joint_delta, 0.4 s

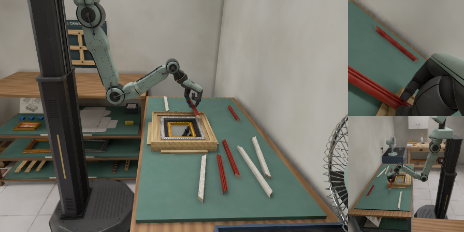R joints 3 8 116 1 -86 -1, 608 0 111, 3 0 -100, 100 -2 3, 3, tips 19 41 148, 22 72 150, 8 54 76, -13 52 67. Torso joints 699. Base. Camera 345 -1307 614, 11 91 -40, 99 -10 4

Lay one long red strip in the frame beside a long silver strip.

R642550435571507394497t502517495i503483494m500500500r500500500 B500500500
